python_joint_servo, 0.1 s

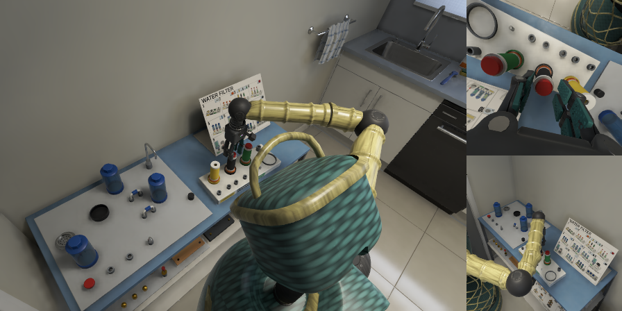R joints 106 56 77 118 98 87 -140, 646 -239 164, 0 0 -100, -34 94 0, 46. Torso joints 552. Camera -1 203 986, 56 -39 -73, -46 -88 11
arm.servo_j([1.853, 0.986, 1.345, 2.058, 1.713, 1.511, -2.437])
arm.gripper.move(0.046)
torso.move(0.552)

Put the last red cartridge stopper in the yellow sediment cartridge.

arm.servo_j([1.875, 0.974, 1.355, 2.059, 1.739, 1.528, -2.423])
